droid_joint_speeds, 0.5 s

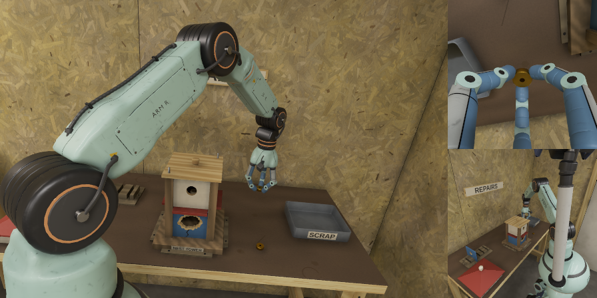R joints 38 44 78 6 52 -85, 456 -367 162, -1 0 -100, 71 70 0, 20, tips 0 -18 146, 16 9 146, -16 8 146. Torso joints 280. Base. Camera -339 -224 610, 93 -1 -37, 3 -100 9

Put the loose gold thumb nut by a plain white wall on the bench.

[0.00, 0.41, -0.10, 0.04, -0.32, 1.13, 0.96, 0.000, 0.000, 0.000, 0.000, 0.000, 0.000, 0.000, 0.000, 0.000, 0.000, 0.000, 0.000, 0.000]
